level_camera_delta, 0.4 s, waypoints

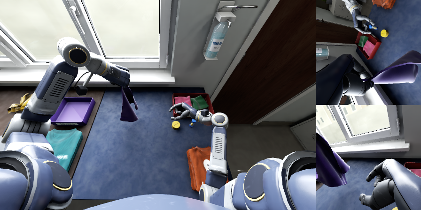R 80 544 326, -84 54 -8, -15 -10 98, 19, tips 15 23 124, 15 71 126, 6 43 74, -10 40 66, -21 39 60. L -171 388 394, -18 85 49, -97 -25 7, 0, tips 15 -43 124, 16 -54 126, 6 -45 63, -10 -43 56, -22 -42 51. Base. Head 0 54. Camera 755, 0 81 58, 100 0 0

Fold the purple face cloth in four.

R500499500500500500501t500499500i500500500m500500499r500500499l500500500 L499500499500500500501t507458473i511545469m500500500r500500500l500500500 B501500500
